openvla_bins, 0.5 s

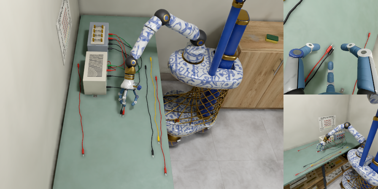R -94 53 1695, -13 97 19, -95 -6 -32, 63, tips 0 -41 146, 34 19 146, -34 19 146. Base. Camera 1397, 7 -65 -76

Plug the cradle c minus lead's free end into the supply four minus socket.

140 131 124 114 141 131 139 128 128 128 128 128 128 129 128 128 128 128 128
